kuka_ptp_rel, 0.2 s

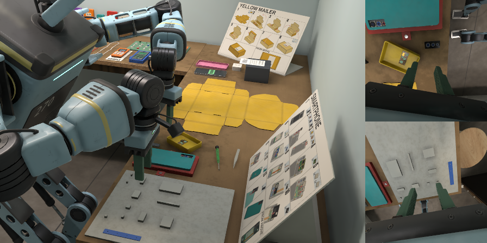R joints 121 49 -78 111 -85 101 -118, 480 -232 139, 0 1 -100, 0 -100 -1, 44. L joints 136 36 -106 121 -83 77 -24, 423 124 78, 0 -1 -100, -96 29 -1, 37. Torso joints 347. Base. Camera 728 -940 676, -19 86 -48, 97 24 4

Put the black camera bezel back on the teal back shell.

R: PTP_REL {A1 0.17, A2 0.00, A3 0.10, A4 0.05, A5 0.12, A6 0.13, A7 0.07}
L: PTP_REL {A1 -1.02, A2 -1.54, A3 0.51, A4 0.35, A5 -0.76, A6 -0.07, A7 -17.57}
SET_torso({t1 -1.2})
